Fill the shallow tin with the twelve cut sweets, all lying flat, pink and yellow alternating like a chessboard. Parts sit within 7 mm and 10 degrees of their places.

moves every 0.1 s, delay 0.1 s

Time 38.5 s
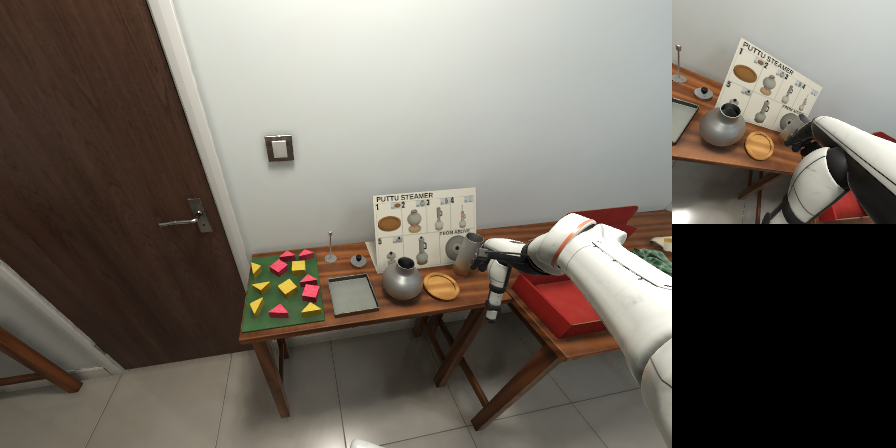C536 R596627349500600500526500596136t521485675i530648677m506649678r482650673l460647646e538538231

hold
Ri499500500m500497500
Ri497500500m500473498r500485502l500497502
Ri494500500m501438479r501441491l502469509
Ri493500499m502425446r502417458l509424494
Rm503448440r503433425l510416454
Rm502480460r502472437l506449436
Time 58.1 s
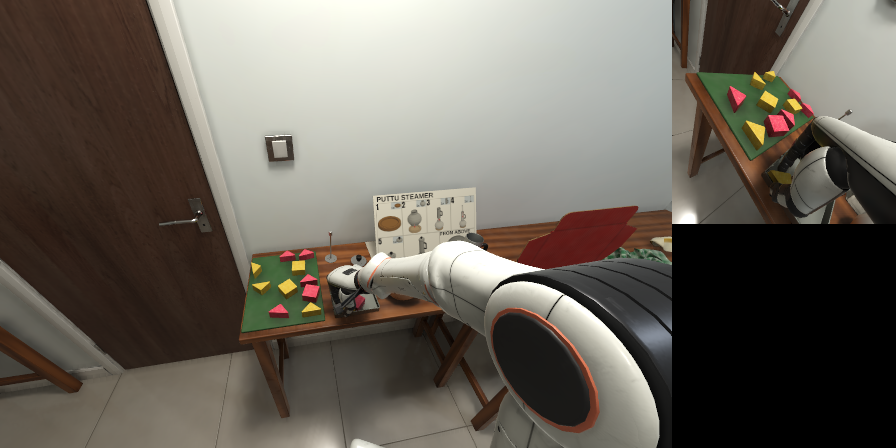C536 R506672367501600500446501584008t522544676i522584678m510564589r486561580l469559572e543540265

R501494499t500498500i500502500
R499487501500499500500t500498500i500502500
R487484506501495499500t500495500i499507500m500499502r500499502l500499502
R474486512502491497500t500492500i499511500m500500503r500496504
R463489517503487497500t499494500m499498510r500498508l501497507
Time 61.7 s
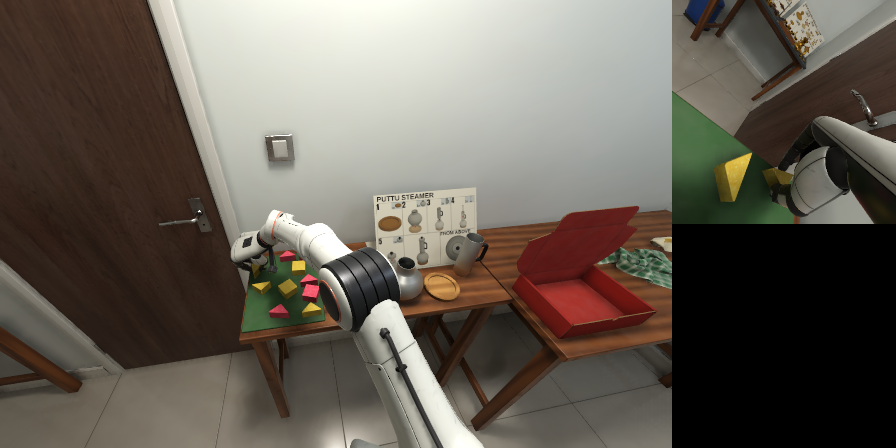C536 R426671408497594534400497501009t521544677i522587678m509562605r486557593l469555584e510575306

Rt500506499i500493499m500500495r500500496l501501496
Rt500507499m500500495r500500496l501501496
Rr500500496
R501492499i501494498m500500496r500501496l500501497
R501485499500501500500m500500496r499501496l500501497
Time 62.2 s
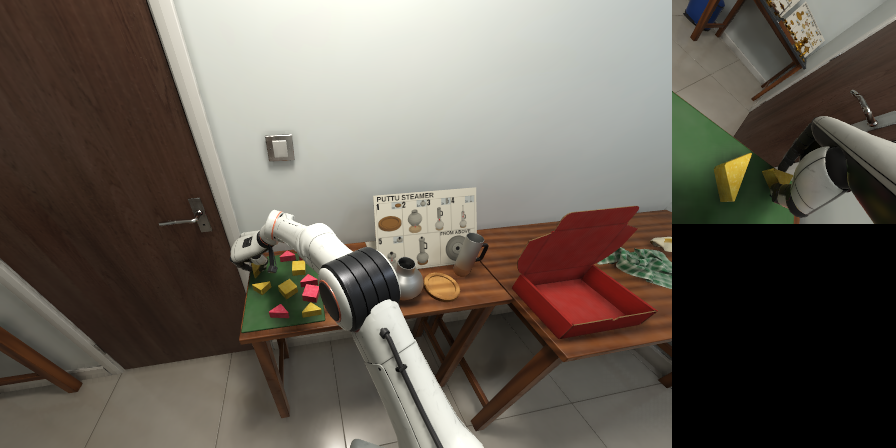C536 R426670408497594534400497501009t521544677i522586679m509562598r486557586l470557578e510575306

R503478498500503500500t501508498i501493498m500500496r499501496l500501497
R507476497500505500500m500500496r499501497l500501497
R515481497500510500500t501509498i501492498m500501496r500501497
R523488496500516500500t501510497i501491497r500502498l500501498
R526493495500518500500i501490497m500501498r500502498
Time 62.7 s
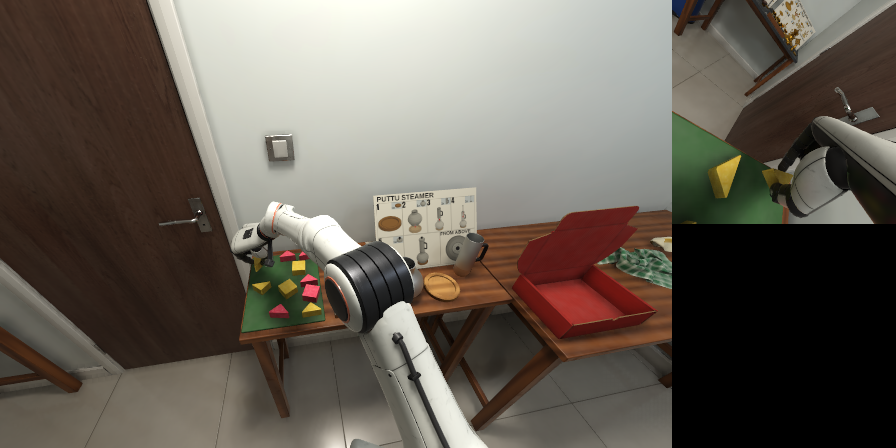C536 R430661407501594534401496513009t521544677i522586678m510563591r486559581l469558573e513569302

R527494495500519499500
R527496495500519499500r499502499
R527496495501518499500
R526497495501518498500
R525497495500517498500
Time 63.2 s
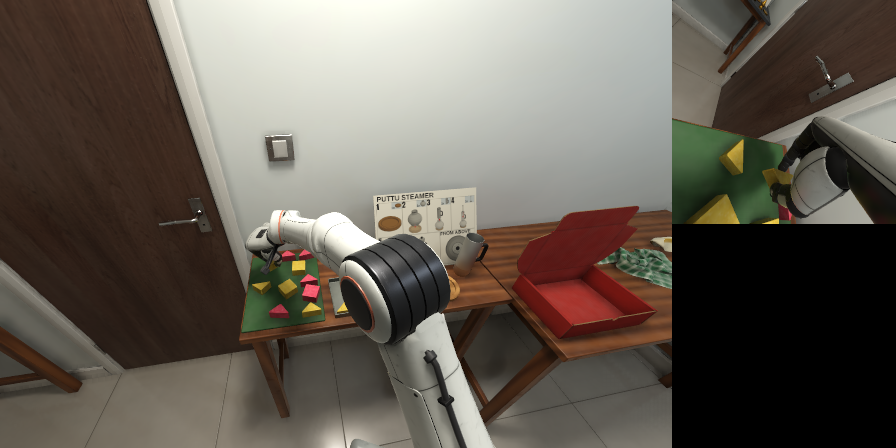C536 R445659405512594531412496546009t521545676i522586678m510564590r485561580l469559572e518558293

R524498496500516499500
R524498496501516499500
R525498496500517498500
R526498496500518498500
R528499496501519498500
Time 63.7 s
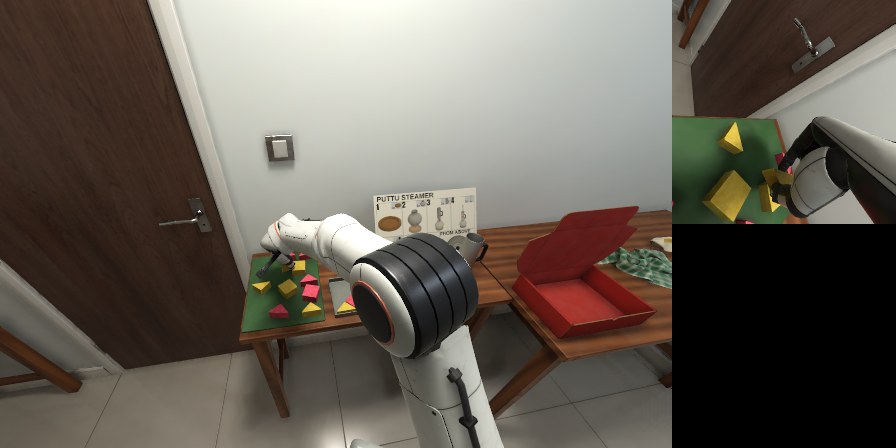C536 R459658403521594525430497572009t521545676i522586678m510564590r485561580l469559572e521553287

R528498497501519498500
R528498497501519498500
R528499497500519498500
R528501497500519499500
R528501497500519499500
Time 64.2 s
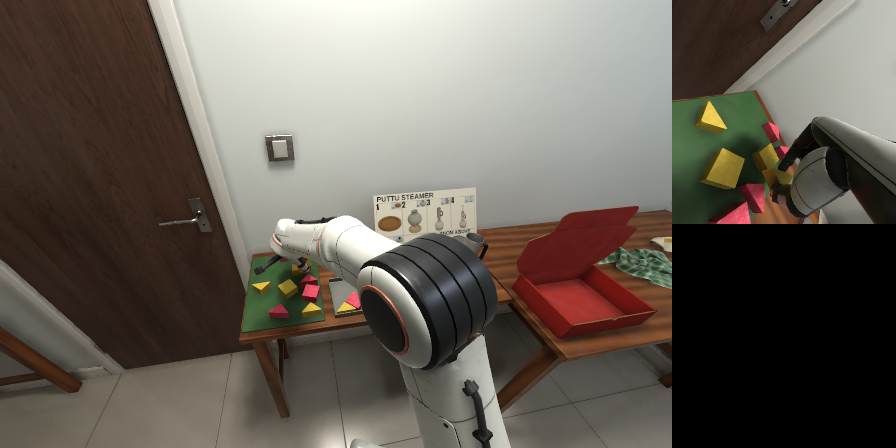C536 R475658401529594516460497592009t521545676i522586678m510564590r485561580l469559572e522550284

R528501496500519498500
R528501496500518498500
R529502497500519498500
R529503497500519498500
R528503497500518498500
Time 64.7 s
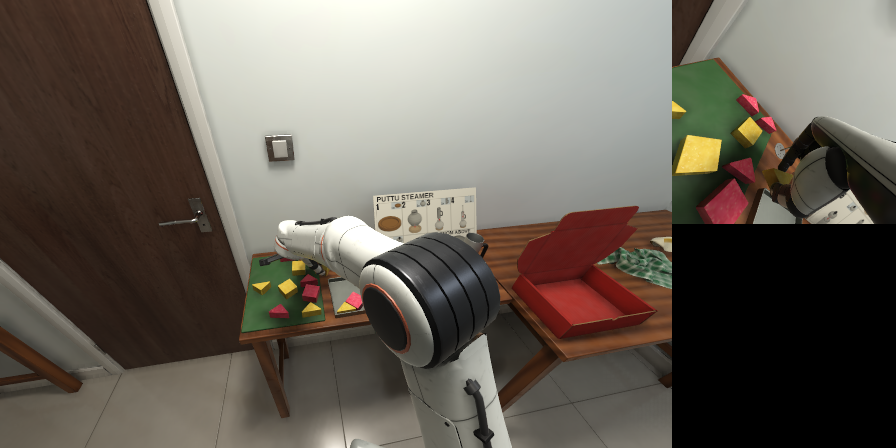C536 R490660399533594505494497600009t521545676i522586678m510564590r485561580l469559572e523550284

R525504497500516498500
R521504498500513499500
R515503498500510499500
R509502498500507499500
R504501499
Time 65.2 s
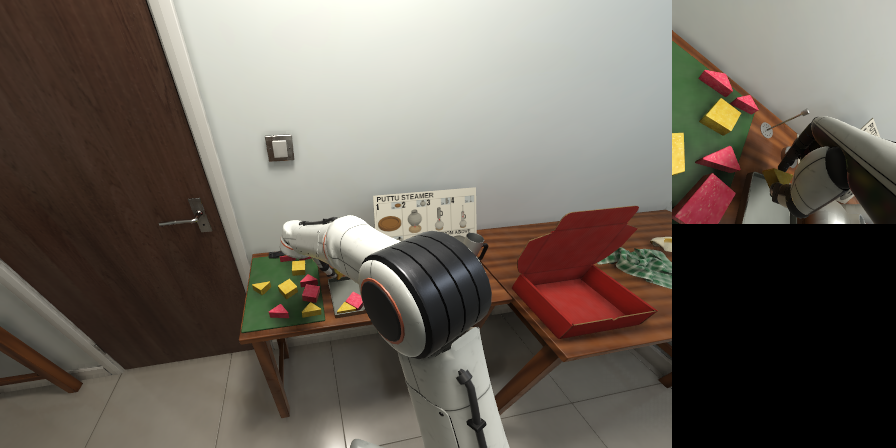C536 R501662398533594497519497598009t521545676i522586678m510564590r485561580l469559572e523552286

hold
hold
hold
R500500496500500499500
R500500495501500498500
R500500495501499498500
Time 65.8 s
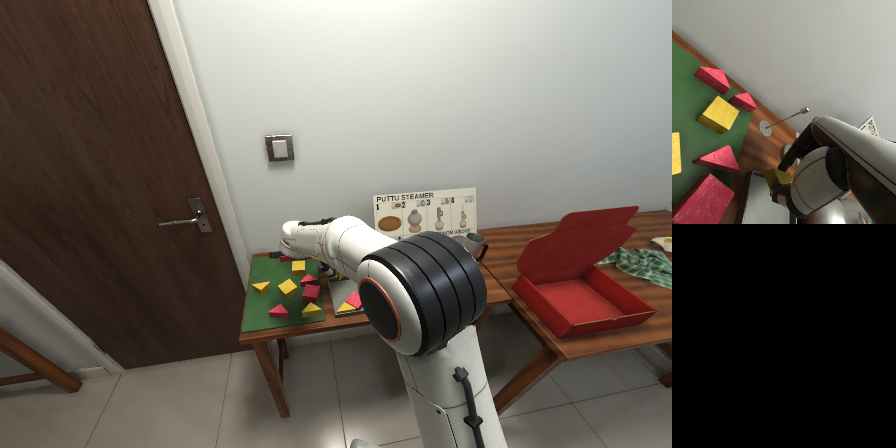C536 R501662397534594496521497598009t521545676i522586678m510564590r485561580l469559572e522552287

R500501497
R500505498
R500509499
R501513499
R501515499
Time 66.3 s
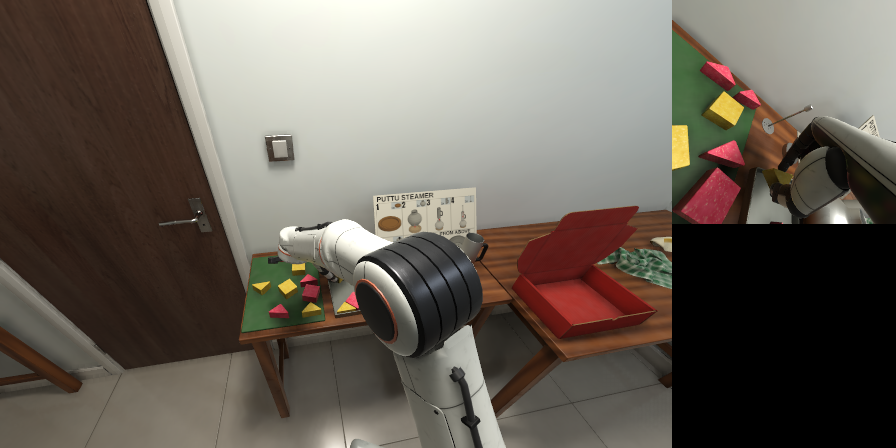C536 R501665396536593497520496598009t521545676i522586678m510564590r485561580l469559572e521553287

R501514500
R500510500
R500504500
hold
R501500499
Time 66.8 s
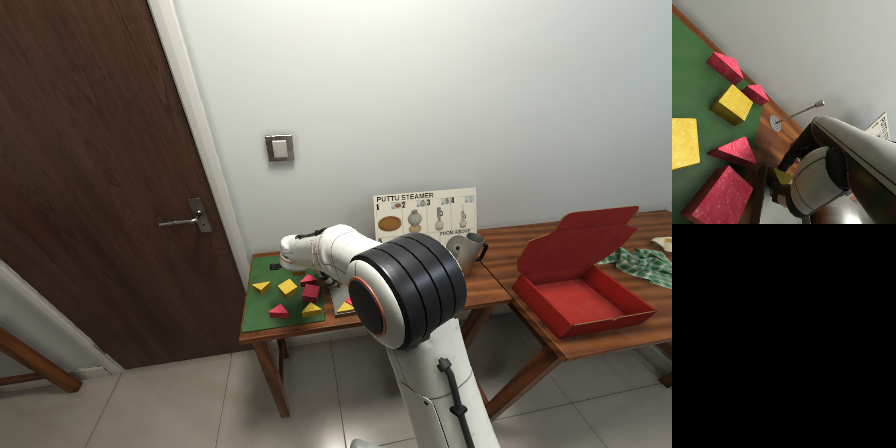C536 R501672397536593497520496598009t521545676i522586678m510564590r485561580l469559572e520555290

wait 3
Rt501505499i501495499
R501500499t500499500i500499500
Ri500501500
Rt500499500i500502500
R501494499t500499500i500503500
R499488500500499500500t500498500i499503500
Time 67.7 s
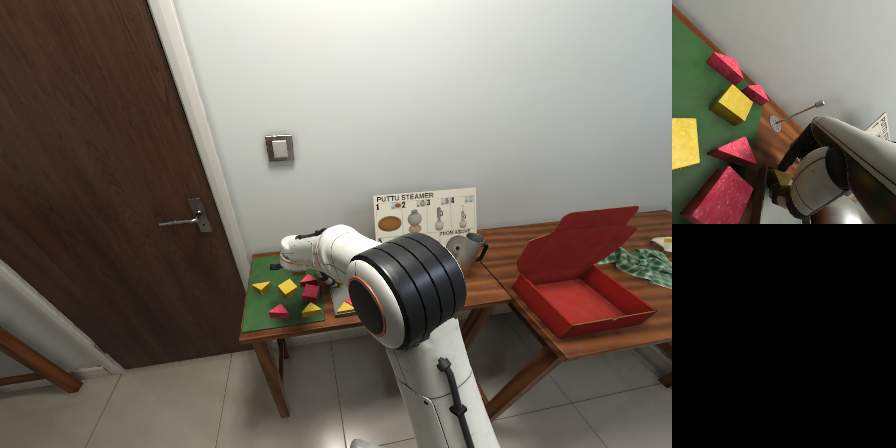C536 R501672397536593497520496598011t521543676i522587678m510564590r485561580l469559572e520555290

R491484504500496500500t500492500i499510500m500500503r500497504l501498504
R480484510500491500500t500494500i499508500m499498510r500498504l500498504
R470487517500486500500m499500508r500497509l501497505
R464491520499484501500m500500503r500500506l501499507
R461493522499483501500m500500503r500499504
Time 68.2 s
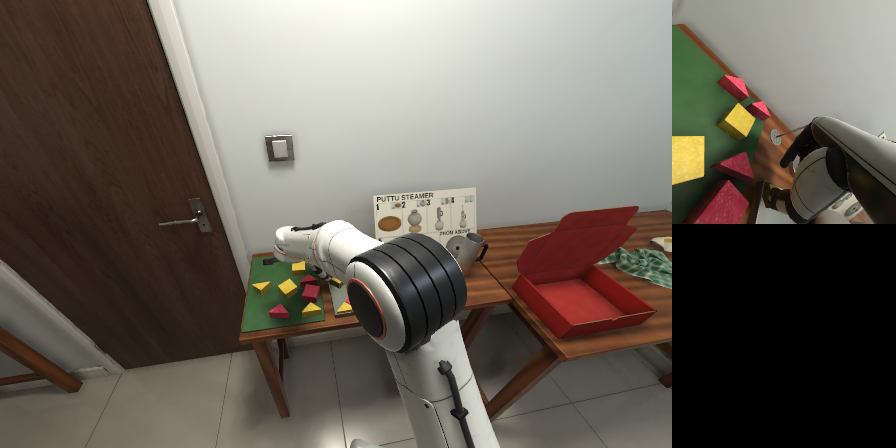C536 R493665401537593501507496600022t521536676i521598678m509562598r485558585l469556577e519555290

R459494523499482501500m500500503r500500503l501500505
R459496523499482502500r500500503
R460498523500482502500m500500503r500500503
R461499524500482502500m500500503
R461500523500483502500m500500503r500499502
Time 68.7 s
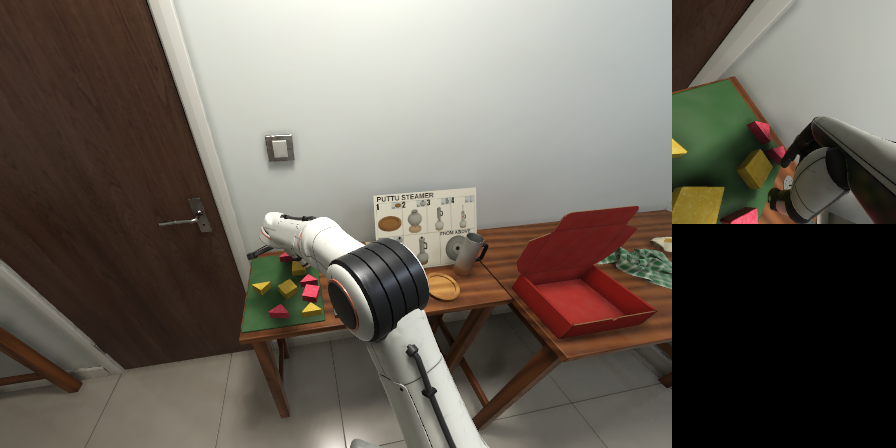C536 R471663415535593510474500597023t521536676i521598678m509562601r486558592l470556584e513563296

R464501521500484502500m500500503
R469502518500486502500
R477502514501489502500
R484502510501492502500
R492500505
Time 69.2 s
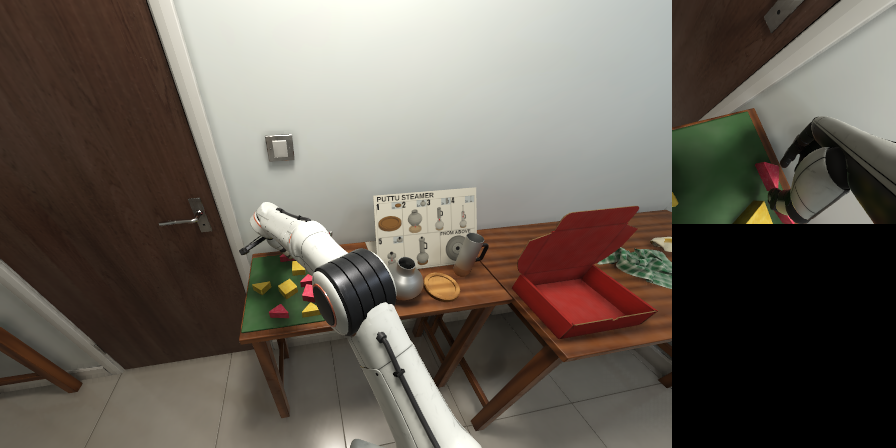C536 R452665426531594517449501586022t521536676i521598678m509562605r486557594l470556584e508575305

hold
hold
hold
R501505498500499500500t500502500i500495499
R502510498t500504500i500493499
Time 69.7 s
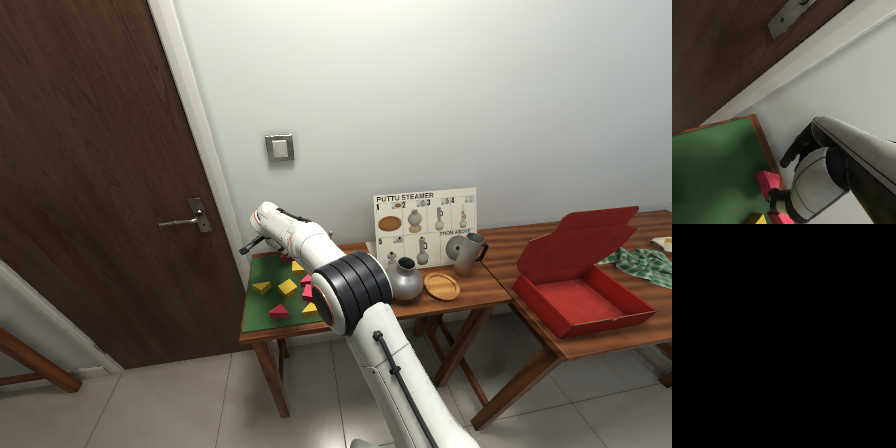C536 R450665427529594518446500584022t521536676i521598678m509562605r486557594l470556584e508577306

R502512498t500504500i500494500
R501510499t500504500i500496500
R500506499t500503500i500496500
Rt500504500i500495500
Rt500504500
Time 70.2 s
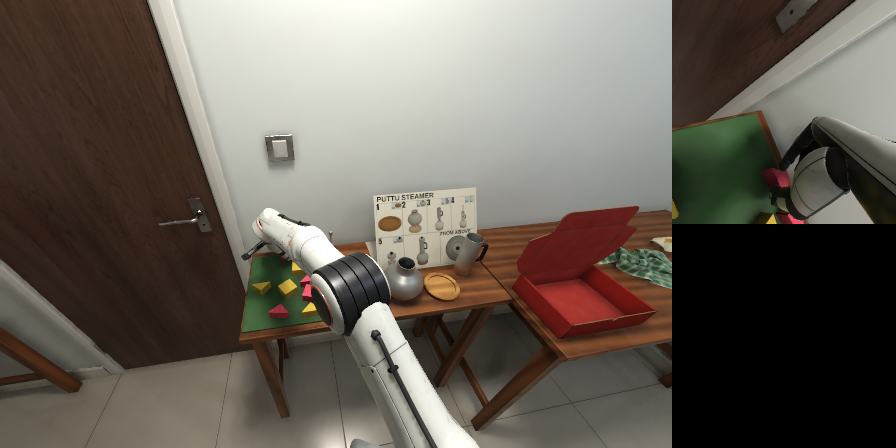C536 R450671427529594518446500584013t521541676i521590678m509562605r486557594l470556584e507578306

Rt500504500i501495500
Rt500501499i500497499
Rt500504498i501494498m500500497r500501497l500500498
Rm500499495r500500496l501500496
Rt501507499m500500495r500500496
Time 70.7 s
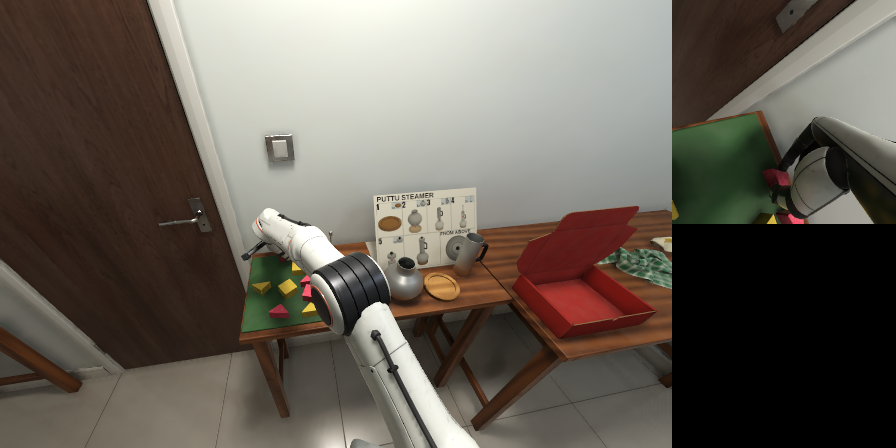C536 R450671427529594518446500584010t521543676i522586678m509562604r486557593l470556584e507578306

Rm500500495r500500496l501501496
R501498499m500500496r500500496l501501496
R501492499i501495499m500500496r500501496
R501485498i501494499m500500496r500501496l500501497
R503478497500502501500i501493498m500500496r500501496l500501497
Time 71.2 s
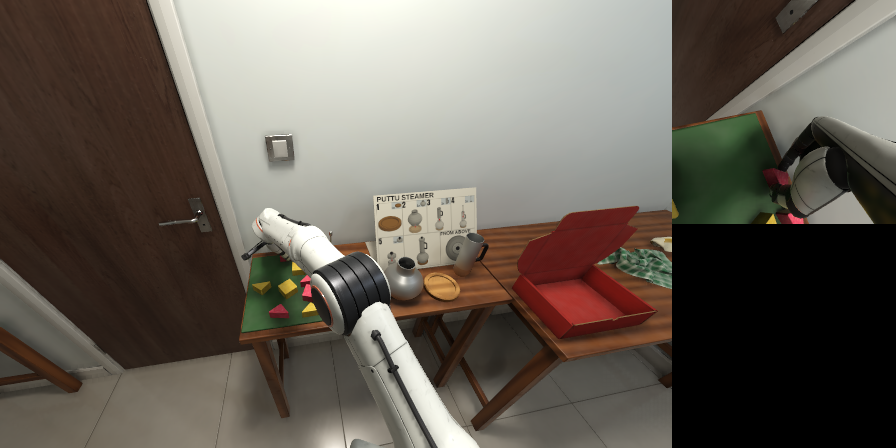C536 R450670427529594518446500584009t522544676i522586678m510562596r486557586l470557577e507578306

R505476495500504500500t500507498m500500496l500501497
R511480489500510500500t501508498i501492498m500501497r500501497l500501498
R517488482500515500500t501509498i501492498m499501497r499502498l500501498
R520492479500517499500t501509498i501491498m499502498l500501499
R521494478500518499500t501510498i501490497r499502498l500501499
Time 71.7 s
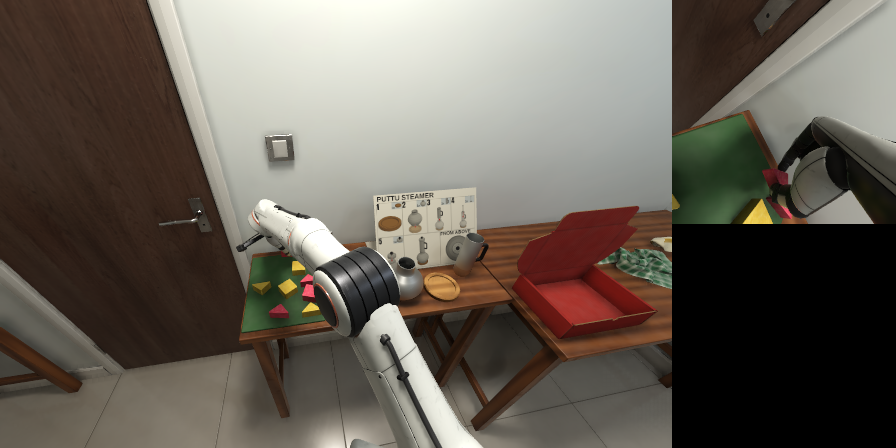C536 R455661423530594514458500591009t522544676i523586678m509563591r486559581l469559573e509571302

R521496478500519499500
R521496479500519499500
R521497479499518498500
R521497478499518498500
R522498478499518498500
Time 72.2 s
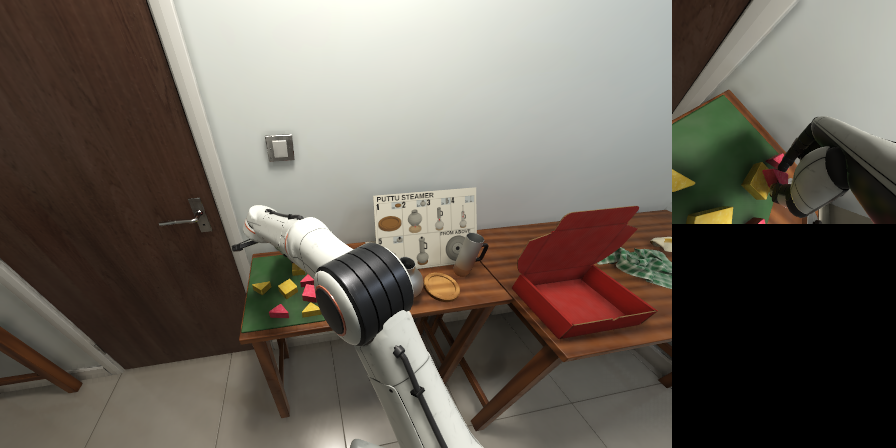C536 R466659411533594504491499600009t522544677i522585678m509564589r485561579l469560572e510564296

R522498478500518499500
R522499478499519499500
R522499478499519498500
R522499479499518498500
R522500479499518499500
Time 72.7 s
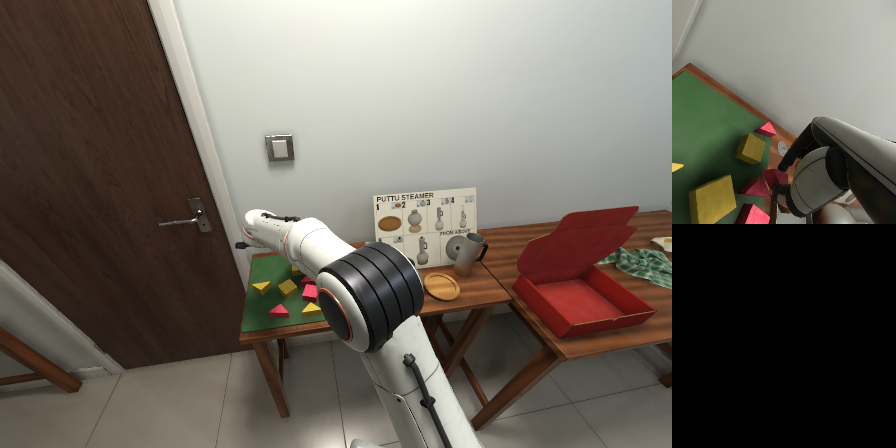C536 R478658399532594492526499597009t522544677i522585678m509564589r485561579l469560572e511561292

R523500479499519499500
R523500478499519499500
R523501478499518499500
R523502478499518499500
R523503478499518499500
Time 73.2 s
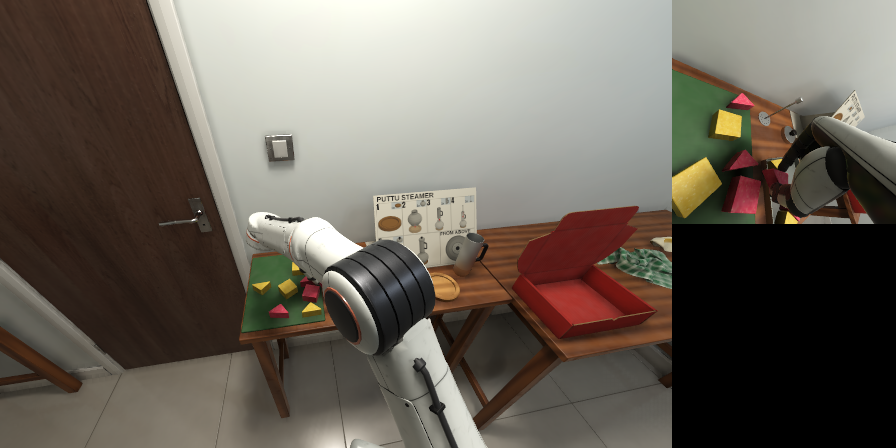C536 R490659387527595482557500582009t522544677i522585678m509564589r485561579l469560572e514558290

R522503479499518499500
R520504481498516499500
R518504483498514499500
R514504487499511499500
R509503491499507499500
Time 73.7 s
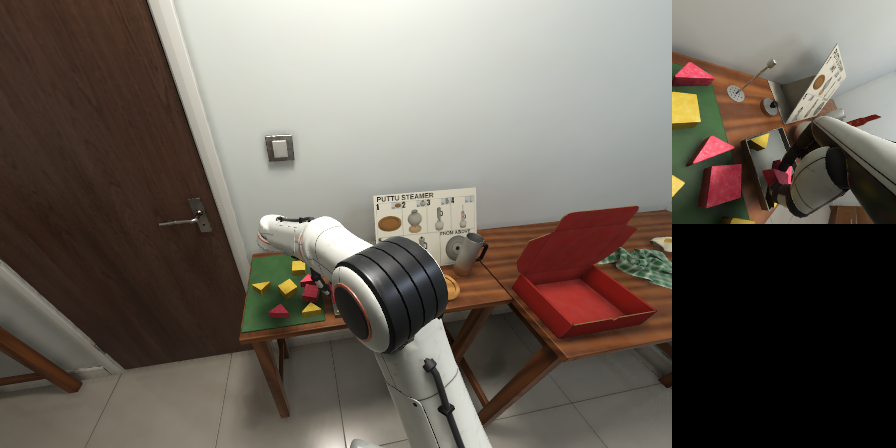C536 R500661376520594473579500561009t522544677i522585678m509564589r485561579l469560572e516557290

R505502495499504499500
hold
hold
hold
R501500501
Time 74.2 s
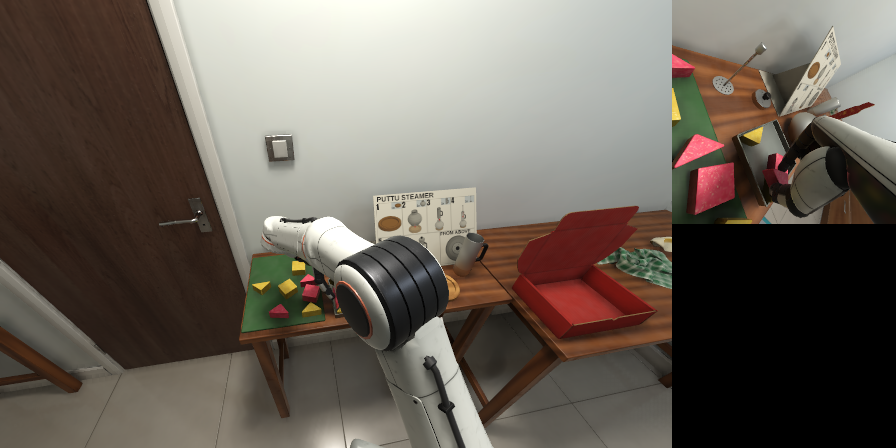C536 R503662374519594471584500555009t522544677i522585678m509564589r485561579l469560572e516557291

R501500502499500501500
R501501502
R501501501
R501505500500500501500
R501509500
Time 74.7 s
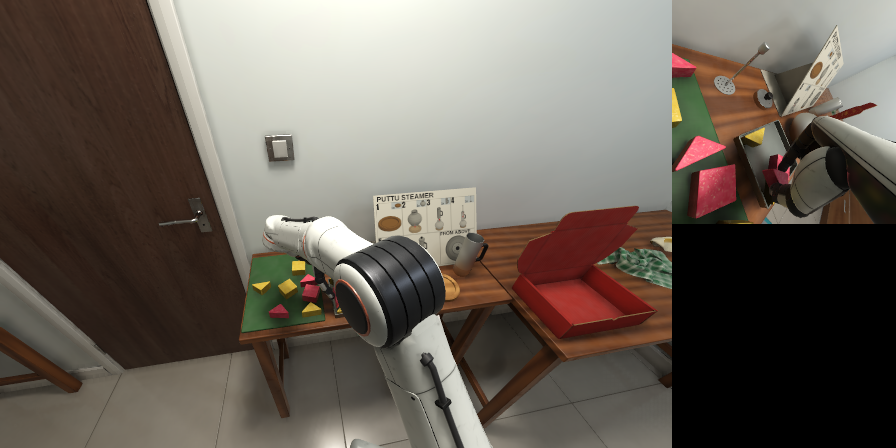C536 R503663375518594470584501555009t522544677i522585678m509564589r485561579l469560572e516558292

R500513499t502511497
R500515497
R500514496
R500510496
R500505498
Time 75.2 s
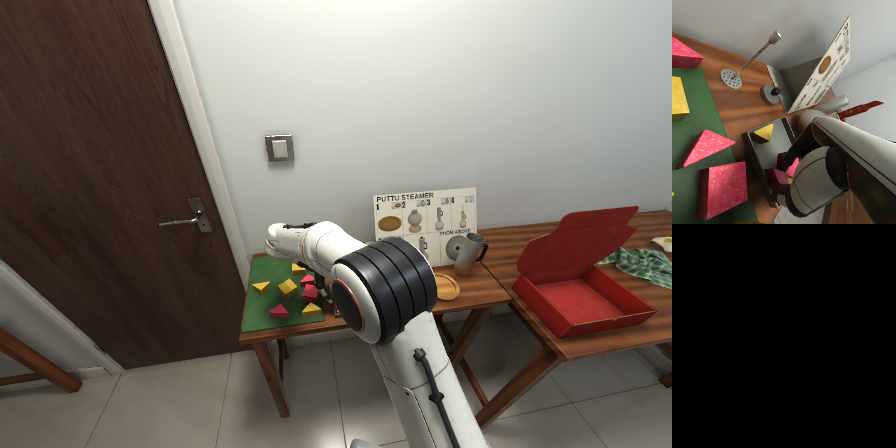C536 R503671375518594470584502555009t522545676i522586678m509564589r485561579l469560572e515560294

hold
hold
hold
Rt501505499i501495499
R501500499t500501500i500499500
Rt500499500i500501500
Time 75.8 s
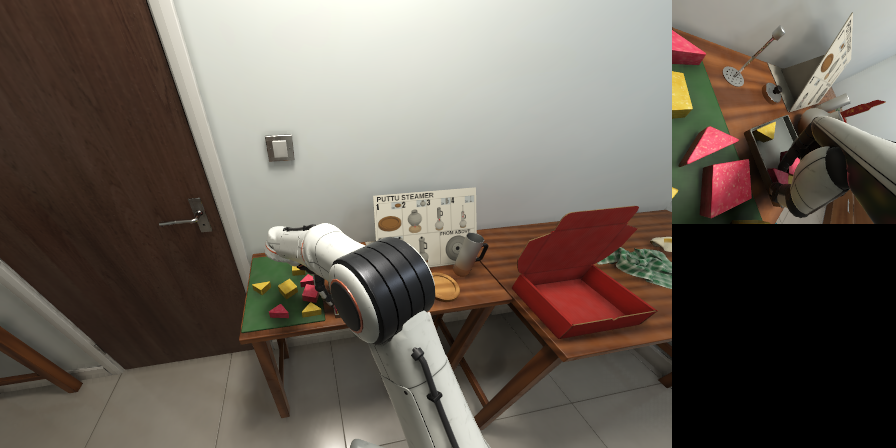C536 R502672375517594470584502555009t522544676i522586678m509564589r485561579l469560572e515560294

Rt500498500i499501500
R501494499t500498500i499502500
R499488498501499500500t500497500i499503500
R490483496503496501500t500492500i500509500m500497504r500500504l501497503
R480483493504492503500t500494500m500499505r500498505l500498504
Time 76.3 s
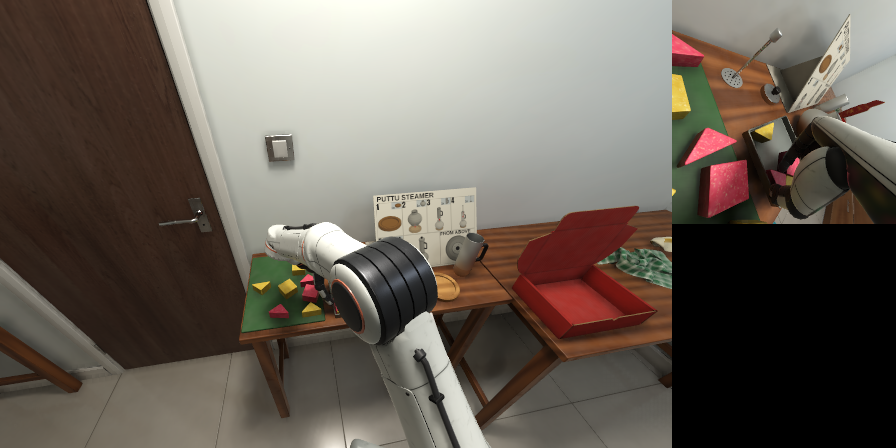C536 R502670374518594471583502555013t521542677i522589679m509564589r485561579l469560572e515559293

R470486489506488504500m500499510r500497510l501497508
R462489487507486506500m500501507l501500505
R459493486507485507500i499500499m500500504r500500505l501500503
R459495487507485507500m500500503r500500503l501500502
R459497487507485508500m500500503r500500503l500500502
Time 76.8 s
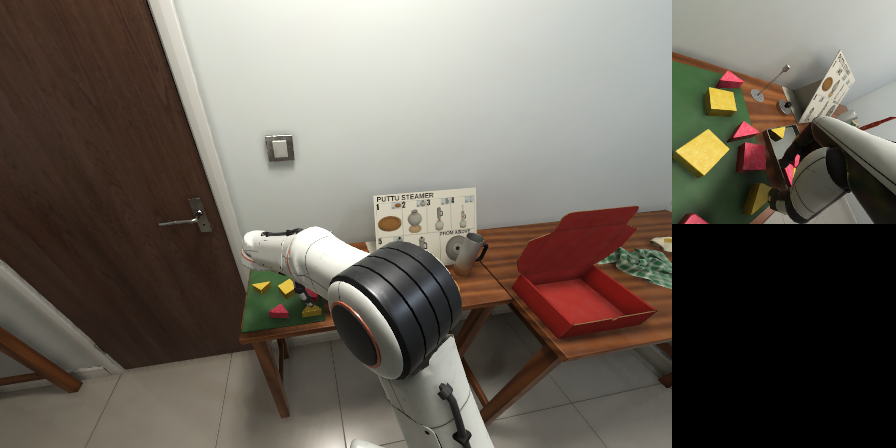C536 R485664370515598485569501573023t521536677i522597678m509563599r486558590l469557580e515552282

R460499488506486508500m500500503l500500502
R464501489505487508500m500500503r500500502l500500502
R468502490504488508500m500500503
R477503492503491506500l501499501
R485503495502494505500l501499501
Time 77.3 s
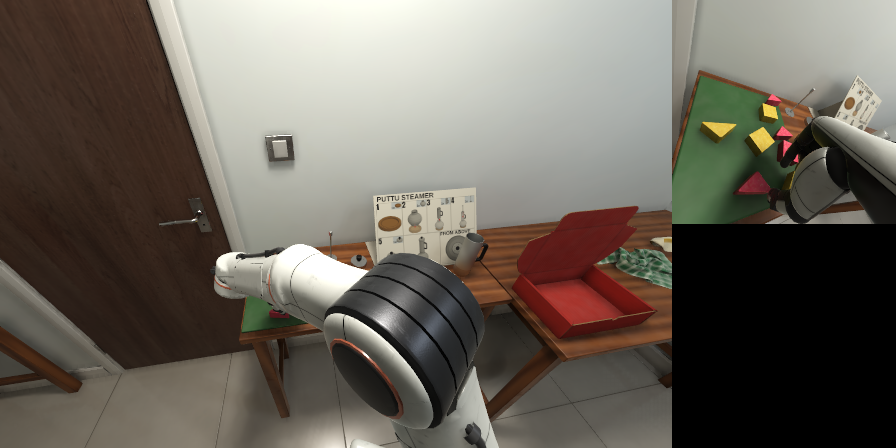C536 R463664365504600498548500588023t521535677i521597678m509562604r486557594l469556583e515548273

R493502498
R499500499500499502500
hold
hold
hold
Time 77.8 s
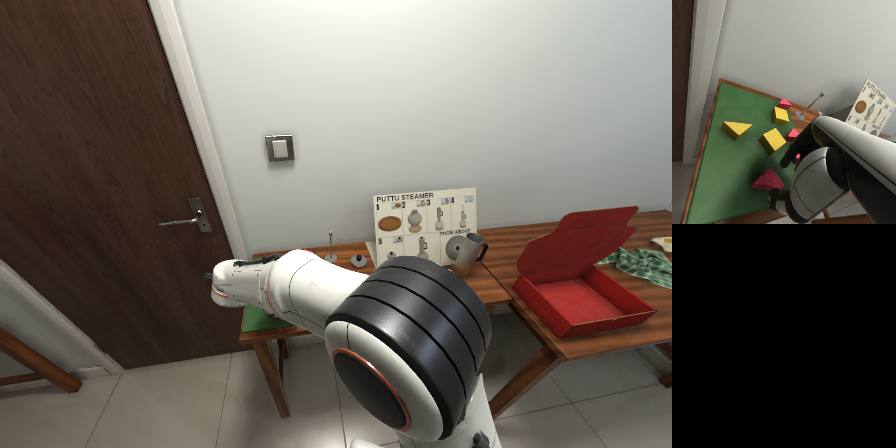C536 R459665364500600500542500591023t521535677i521597678m509562605r486557594l470555584e515548272

hold
R499505500500499500500t500505500i500496500
R498510501
R499512501t500505500i500496500
R500510500t500504500i500496500
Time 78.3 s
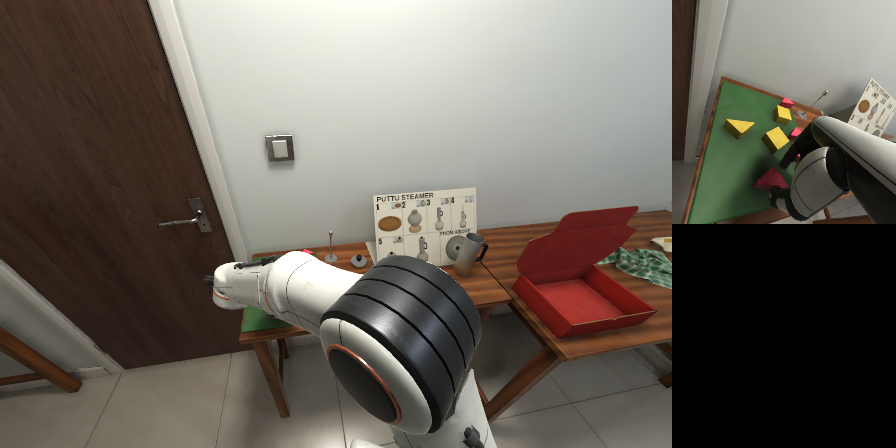C536 R458668364500600500542500591017t521540677i521594678m509562605r486557594l470555584e514549273

R501506499t500504500i500496500
R501502499t500504500i500496500
Rt500504500i500496500
Rt499504500i500495500
Rt500501499i500498499
Rt501505498i501495498m500500497r500500497l501501498
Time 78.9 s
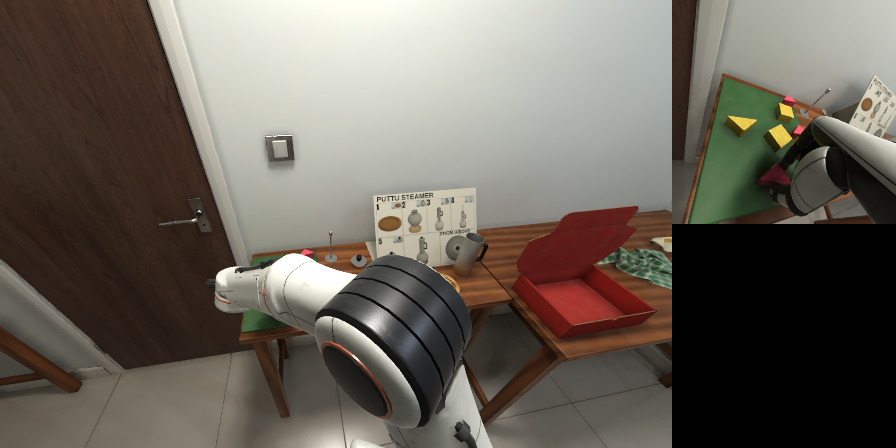C536 R458671364500600500542500591009t521545677i522589678m509562605r486557594l470555584e513549274

Rm500499495r500500496l501501496
Rt501506499m500500495r500500496
Rt500506499i500495499m500500495r500500496l500501496
R501498499m500500496r500500496l500501497
R501492500m500500496r500501496l500501497
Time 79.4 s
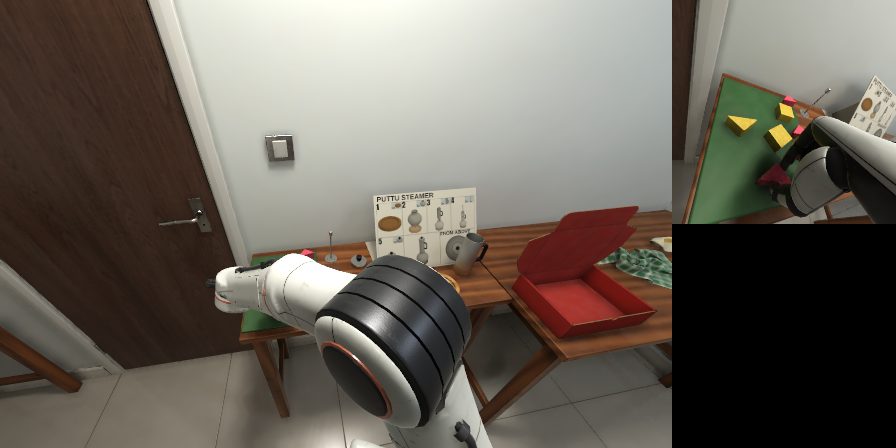C536 R458671364500600500542500591008t522546676i522588678m509562599r486557589l470557580e513549274

R501485500i501494499m500500496r500501496l500501497
R503478501500502500500t501506499m500500496r500501496l500501497
R506476502500505500500t501507498i501493498m500500496r500501496l500501497
R511481506500511500500t501508498m500501497r500501497
R517489509500516500500t501509498i501492498m500501497r500502498l500501498
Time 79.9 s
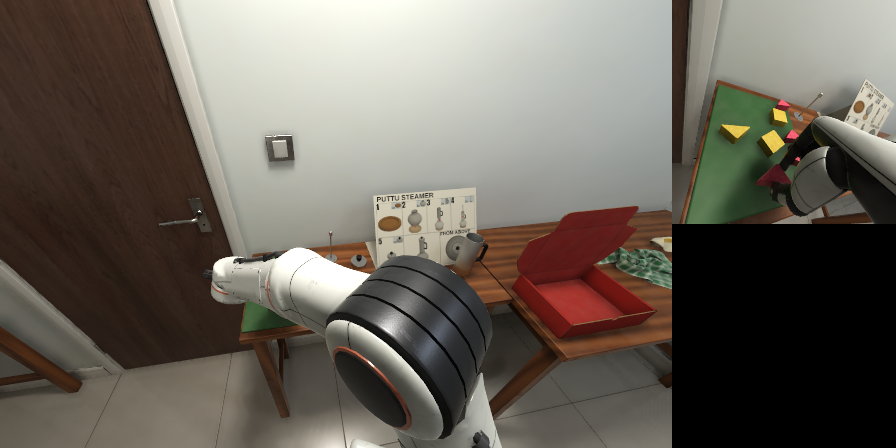C536 R459663365500600500545500589008t522546677i522588678m510562593r486559583l469559574e516547272

R520494511500518499500t500510498i501491498r499502498
R521496511500519499500
R521497511500519500500t501509497i502490497
R522497512500519500500r500501499
R522497512500519499500
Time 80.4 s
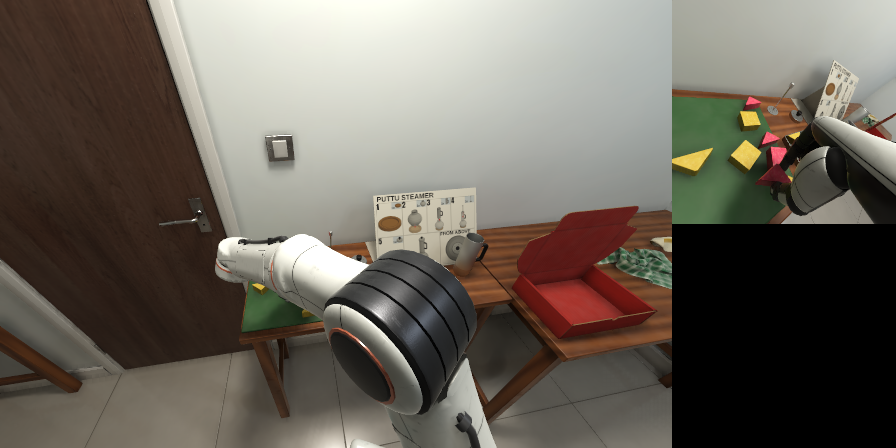C536 R469659371499600500572500570008t521546677i522588678m510563590r485560580l468560573e515550277

R521499511500519499500
R521500511500519499500
R522500512500519499500
R522500512500518500500
R521500511500518500500
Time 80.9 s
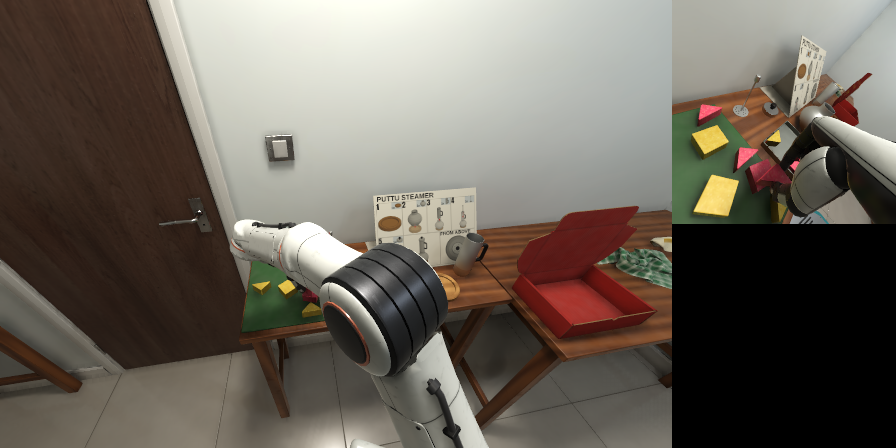C536 R481658377500600500592500539008t522546676i522588678m510563590r486561580l468560572e513555285

R521501511500519499500
R521502511500519499500
R521503511500518500500
R521503510500518500500
R519504509500516499500
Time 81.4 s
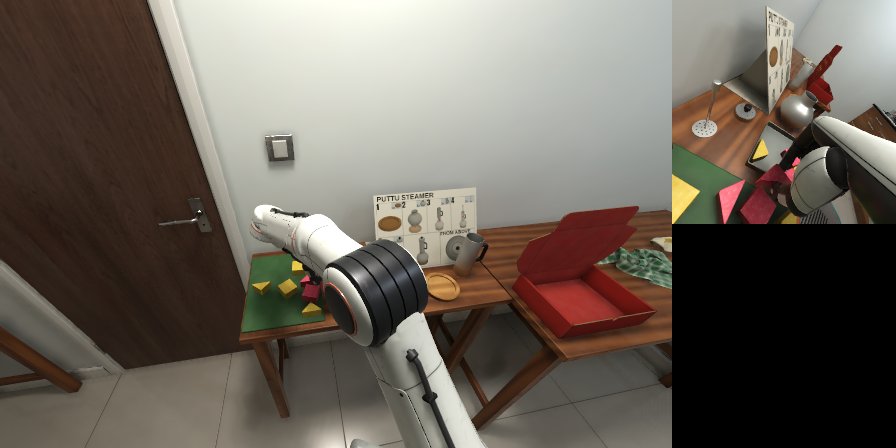C536 R492660384500600500600500505008t522546676i522588678m510563590r486561580l468560572e513562295

R516505508500514499500
R512504506500511500500
R509503504500508500500
hold
hold
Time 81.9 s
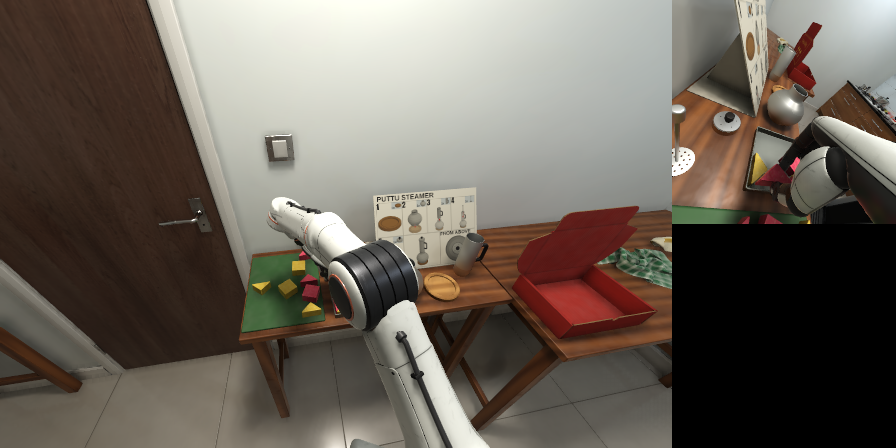C536 R500662388500600500598500480008t522546676i522588678m510563590r486561580l468560572e514569303

hold
R501500496
R501500494501501499500
R501500495
R500501497500501499500
